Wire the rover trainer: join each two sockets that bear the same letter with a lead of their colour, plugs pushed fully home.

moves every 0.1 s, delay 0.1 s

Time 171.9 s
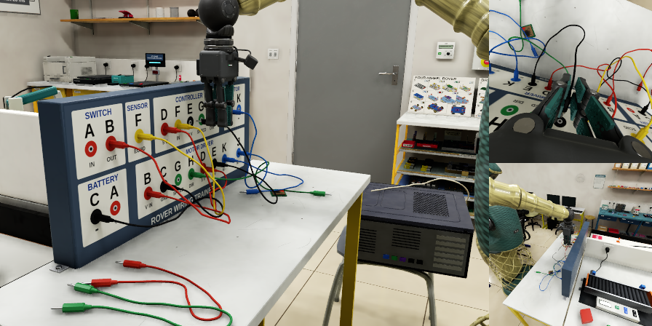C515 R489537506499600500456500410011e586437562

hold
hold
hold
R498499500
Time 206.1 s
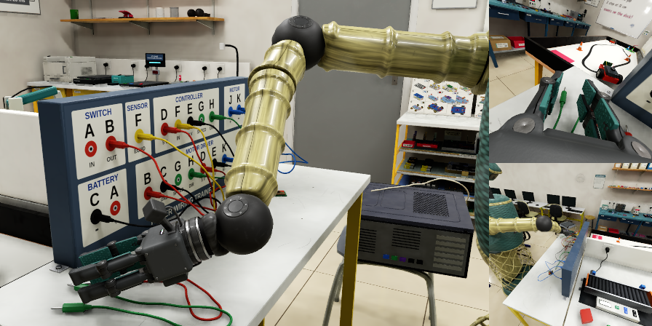C515 R447578402405532494493498600024e532496502

R489512496500499500500
R492512497500499500500
R496510499
R500506500
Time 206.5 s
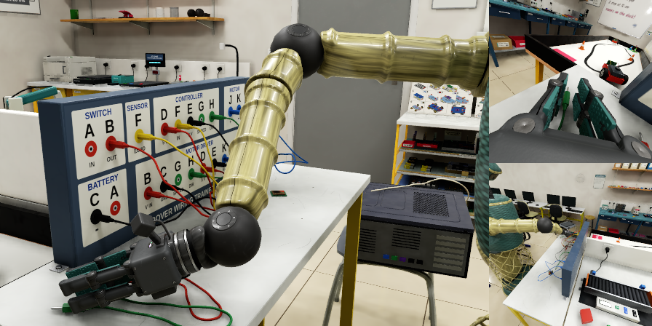C515 R444583401405532493492498600021e531501500

R501503500
R500501500
R500500500500500500479
R500500500
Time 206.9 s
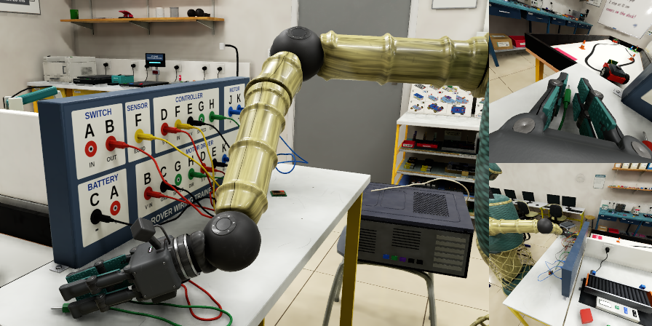C515 R444583401405532493492498600021e531501500

hold
hold
R500499500
R502496500
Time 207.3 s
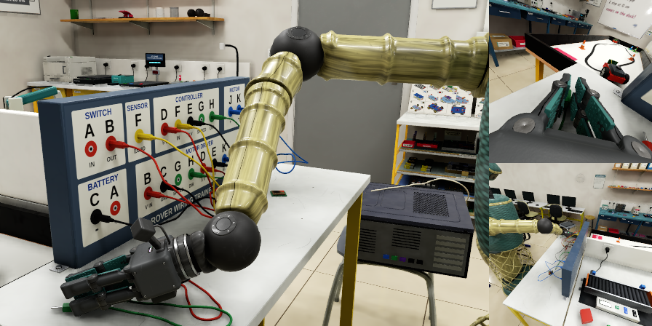C515 R444583401405532493492498600011e531501500

R505490500
R517481501
R531473502
R540467502e505471510
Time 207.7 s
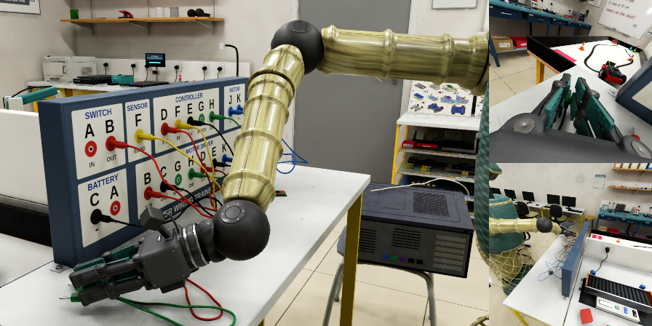C515 R451576401405532493492498600011e532495504

R542465499500501500500e505470506
R539462492500502500500e505470501
R535460486500503500500
R532458481501504500500
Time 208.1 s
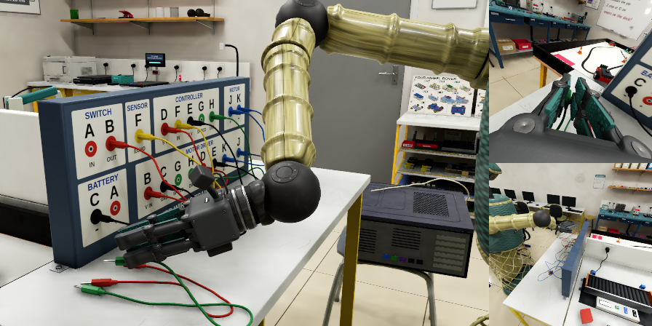C515 R468560398405532495494499600011e534483505

R529457479501504500500
R528456477500504500500
R527456477500505500500e503477478
R527456476500505500500e504476475
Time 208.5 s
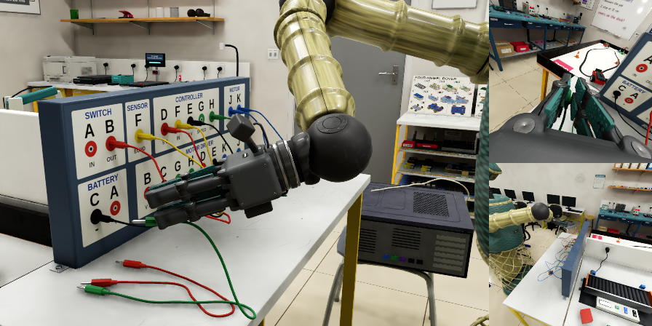C515 R480541389405532501500498600011e536473497

R528456476500504501500e505477475
R528457477500504501500e505480476
R528456477500504500500e506479475
R527456478500505500500
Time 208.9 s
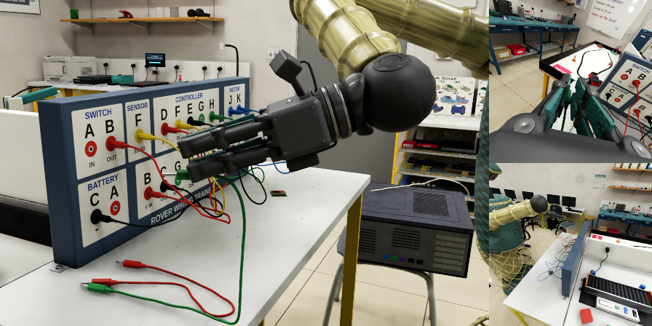C515 R493522379406532507506499600011e538463487

R528458479500505500500
R526465488500505501500e504490484
R522473499500505501500e502495492
R517488515500505500500e508482502
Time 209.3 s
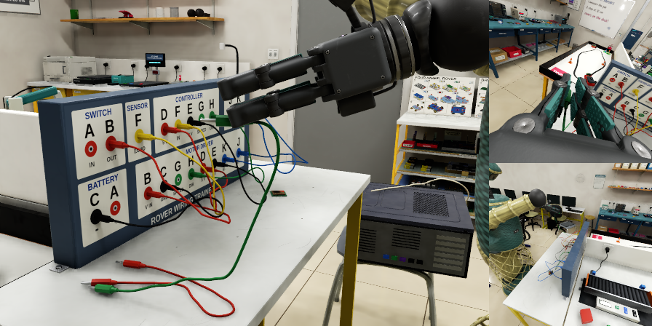C515 R504507374406532513514499599011e540458480

R512502528500505500500e516465507
R509513539501504501500e521459513
R505521546501504500500e514474521
R503525550500505499500e504495529
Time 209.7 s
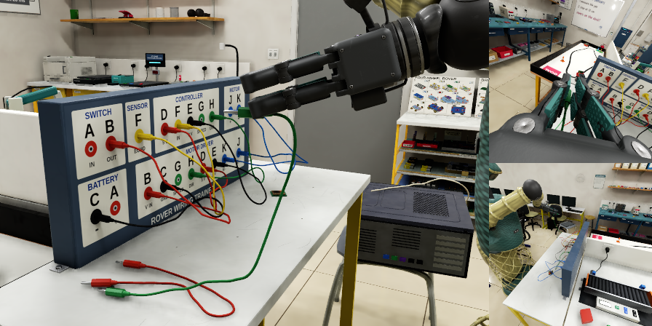C515 R508511389407530519519498598011e547444486

R501526552499505499500e499506533
R502526551500505499500
R503525549500505499500e506496525
R503526550500505499500e512487518
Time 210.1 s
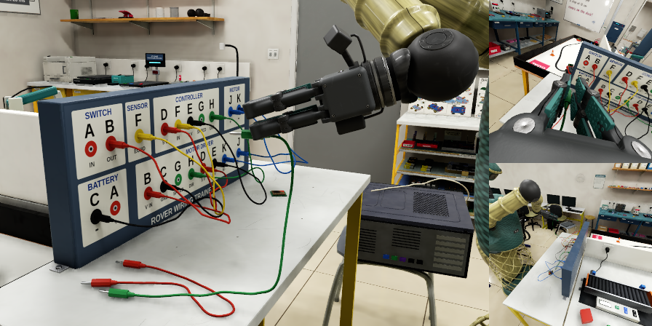C515 R509523412408531525526499597011e548445500

R503525550500505500500e508494522
R503526550500505499500e503506528
R502526550500505499500
R502525550500505500500
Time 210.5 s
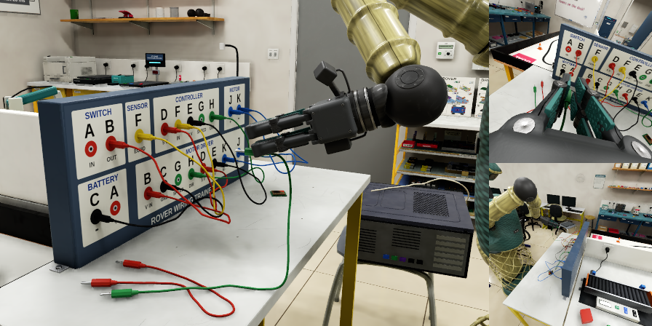C515 R510534434410532531532499595011e550445511

R503525549500505500500
R503526549500505500500e504510529
R503526550501504499500
R503525550501504499500
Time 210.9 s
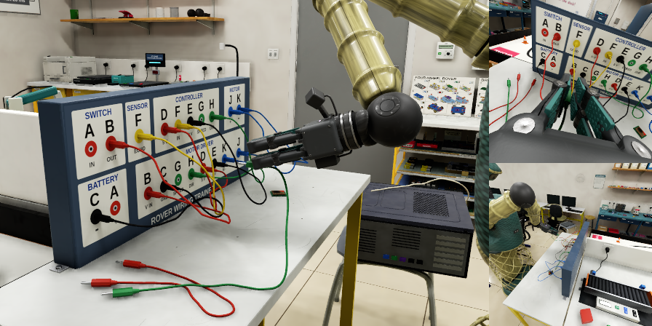C515 R511545455412531537538498592011e552450525

R503525548500505500500
R501523544500505500500e506512527
R497520539500504500500e507507523
R487517533e508505521
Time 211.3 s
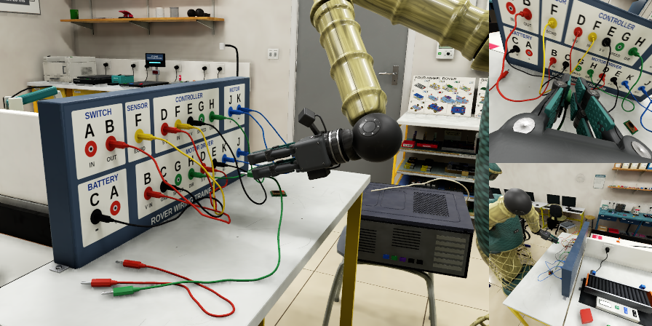C515 R511555475415531542544499590011e555454537

R476514530e509505520
R465512526500501499500e508508520
R459510523e507514522
R457510522e505513518
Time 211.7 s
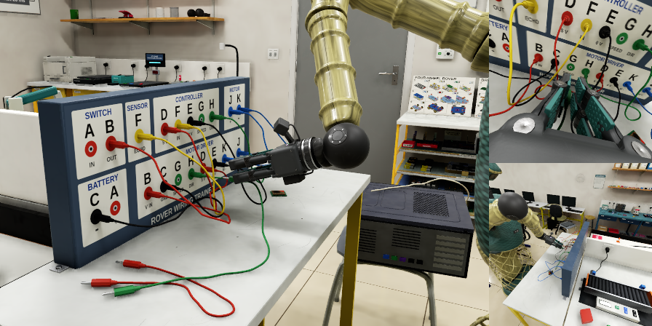C515 R497561487416532544545498589011e558459546

R458509521e503510511
R464507517e502506507
R472505512e501504504
R482503508
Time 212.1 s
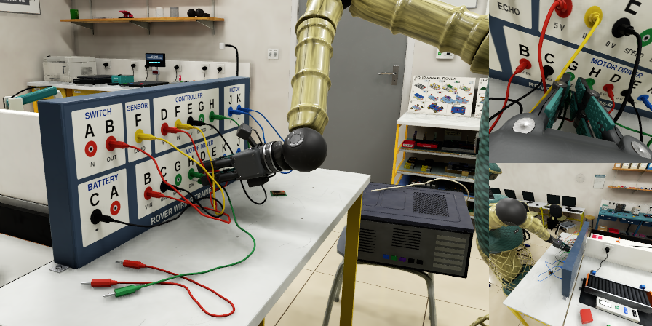C515 R482564495416532543545498589011e559462550

R490501504
R495500501
hold
R500500500
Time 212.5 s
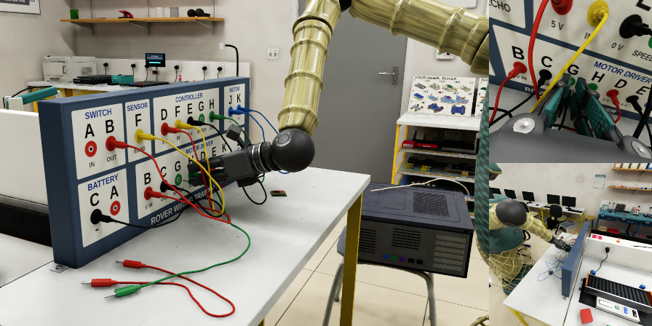C515 R479565496416532543545498589011e559462550

hold
hold
R499499500
R497499500500501501500
R495500501500502501500
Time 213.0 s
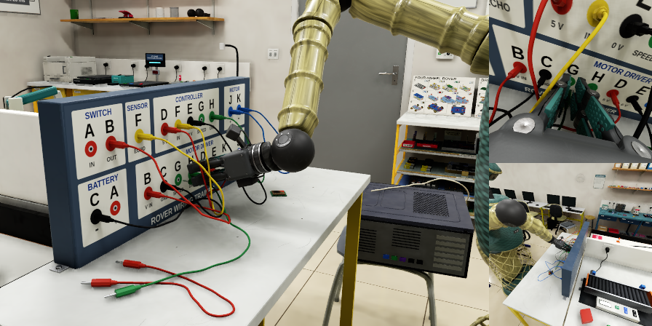C515 R478565496416532543545498589011e559463550

R493500502500502500500
R492500503
R492500503
R495500503
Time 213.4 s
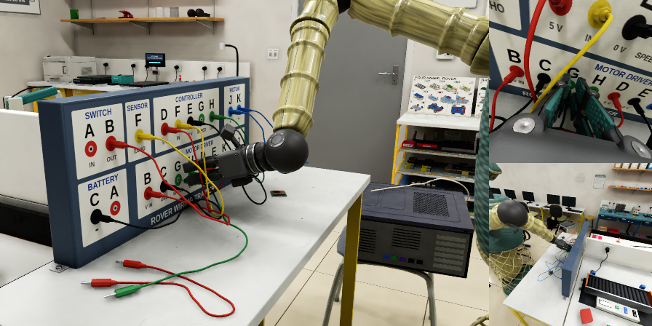C515 R475565497416532545547499588011e558464550

R497499502
hold
hold
R498500501
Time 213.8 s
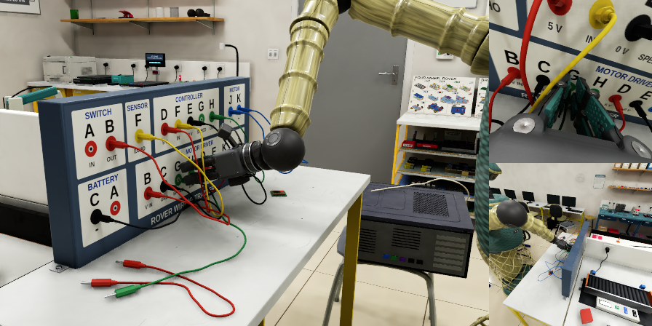C515 R475565498417532545547499588011e558463550

hold
hold
R500500502
R502500502
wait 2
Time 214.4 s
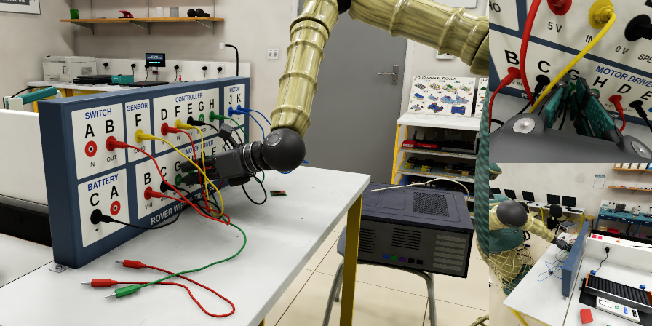C515 R475565498416532544546499589011e558464550

R498500503
R495500505
R490500508
R485500510e499500498
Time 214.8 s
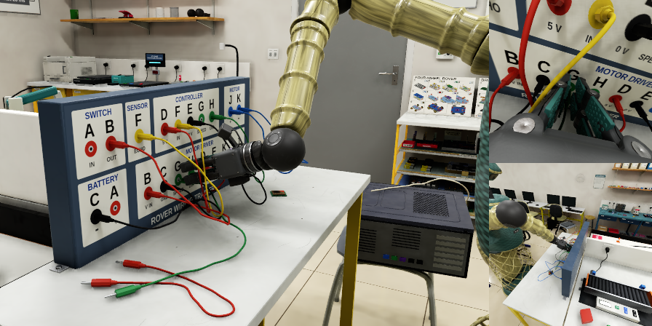C515 R474565498416532544546499589011e559464551

R484500511e498500497
R481500512
R482500512
R482501512
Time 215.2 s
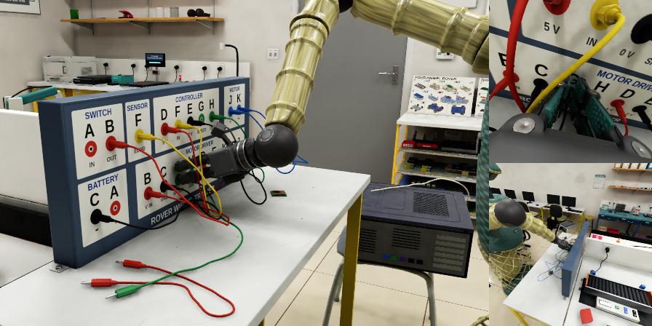C515 R472565499417535544546499589012e559463551

hold
R483501511
R488500508
R492500505
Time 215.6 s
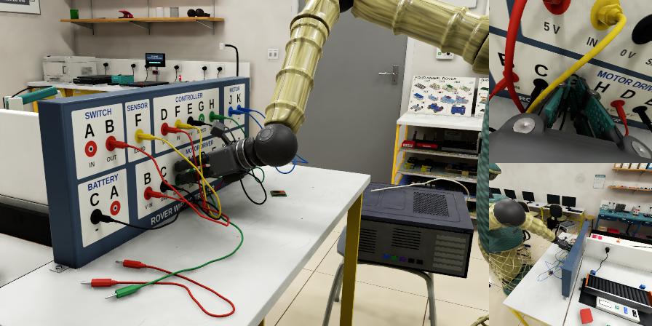C515 R472565499417535544546499589011e559463551

R496500503
R499500501502501503512
R500500500
hold
